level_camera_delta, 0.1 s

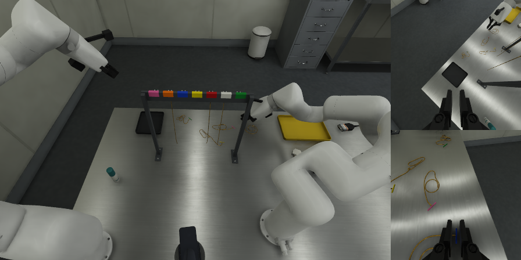R 266 765 704, -64 76 12, 19 1 98, 13. L -311 425 619, 41 85 33, 62 0 -78, 13. Camera 802, 0 78 63, 100 0 0

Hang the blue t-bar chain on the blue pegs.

R496511500501501500500 L500500500
